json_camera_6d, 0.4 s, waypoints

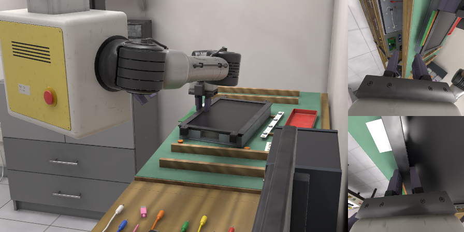R 107 -32 1762, 2 95 31, 90 12 -41, 21. L -94 -65 1715, 59 81 -1, 69 -51 -51, 34. Base. Camera 586, -2 -95 -31
{"right": {"position": [0.107, -0.032, 1.762], "rotation": [0.425, -0.288, 0.858, 0.905, 0.117, -0.409], "gripper": 0.021}, "left": {"position": [-0.094, -0.065, 1.715], "rotation": [0.423, -0.293, 0.857, 0.691, -0.507, -0.515], "gripper": 0.034}, "base": [0.000, 0.000, 0.000]}

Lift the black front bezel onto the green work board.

{"right": {"position": [0.107, -0.053, 1.755], "rotation": [0.425, -0.287, 0.858, 0.905, 0.117, -0.409], "gripper": 0.000}, "left": {"position": [-0.094, -0.066, 1.715], "rotation": [0.423, -0.292, 0.857, 0.691, -0.507, -0.514], "gripper": 0.034}, "base": [0.000, 0.000, 0.000]}
